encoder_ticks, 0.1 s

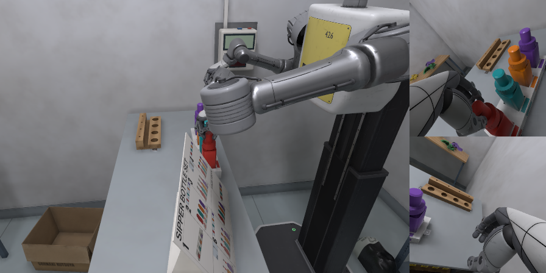R joints -32 42 26 137 37 -76 27, 336 -563 209, 0 0 -100, 94 -35 0, 37, tips 14 24 134, 26 77 135, 6 78 135, -11 44 71. L joints 76 22 -85 112 -144 74 -96, 440 -120 179, -1 -3 -100, -86 51 -1, 22, tips 15 -31 134, 26 -71 135, 7 -68 135, -11 -47 60. Torso joints 856. Base. Camera 594 745 696, -13 -85 -51, -99 15 1
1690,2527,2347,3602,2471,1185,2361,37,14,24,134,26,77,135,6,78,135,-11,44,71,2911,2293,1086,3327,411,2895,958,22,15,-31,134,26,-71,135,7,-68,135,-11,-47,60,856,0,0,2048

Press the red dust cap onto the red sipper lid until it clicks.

1689,2527,2347,3604,2472,1184,2361,37,14,24,134,26,77,135,6,78,135,-11,44,70,2911,2294,1087,3329,410,2897,959,24,15,-28,133,26,-68,134,7,-68,134,-11,-47,60,856,0,0,2048
